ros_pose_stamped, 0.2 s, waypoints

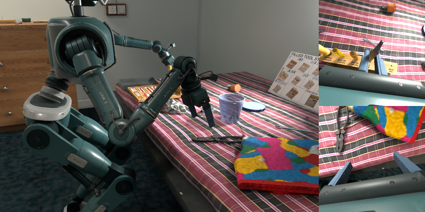R 454 -316 178, 34 0 -94, 22 -97 8, 110. L 570 544 161, 68 11 -72, 16 -99 0, 15. Base. Camera 136 -1230 575, 16 93 -34, 98 -17 0
right_pose: {position: {x: 0.4537, y: -0.3157, z: 0.1781}, orientation: {x: 0.978, y: 0.114, z: 0.173, w: 0.020}}
right_gripper: {position: 0.1100}
left_pose: {position: {x: 0.5704, y: 0.5445, z: 0.1613}, orientation: {x: -0.926, y: -0.077, z: -0.370, w: 0.029}}
left_gripper: {position: 0.0150}
base: {forward: 0.0000, left: 0.0000, turn_left: 0.000}

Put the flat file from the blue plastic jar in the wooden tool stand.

left_pose: {position: {x: 0.5704, y: 0.5445, z: 0.1593}, orientation: {x: -0.925, y: -0.077, z: -0.370, w: 0.029}}
left_gripper: {position: 0.0000}
base: {forward: 0.0000, left: 0.0001, turn_left: 0.000}
